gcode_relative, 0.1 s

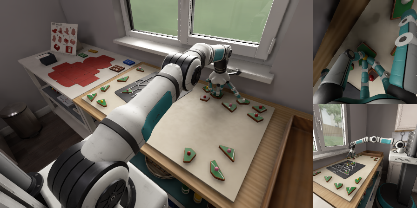R 839 44 42, 13 -3 -99, -96 25 -13, 10, tips 0 -13 146, 108 -35 134, 8 10 147, -7 11 146, -108 -35 133. Base. Camera 44 -211 613, 56 53 -63, 64 -76 -7

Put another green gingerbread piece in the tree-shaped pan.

G91 G1 X-4.5 Y9.9 Z6.4 A0.0 B0.0 C0.0 S0.0
M100 (index) -1.3 0.5 0.6
